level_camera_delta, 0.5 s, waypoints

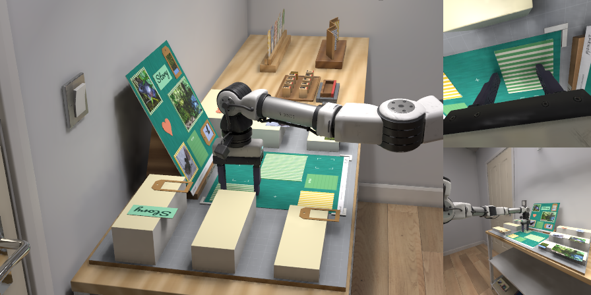R 22 719 1370, 3 100 -1, -98 3 21, 68. Base. Camera 746, -1 41 91, 100 3 0

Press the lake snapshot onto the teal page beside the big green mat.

R556471544504500517460 B500500500
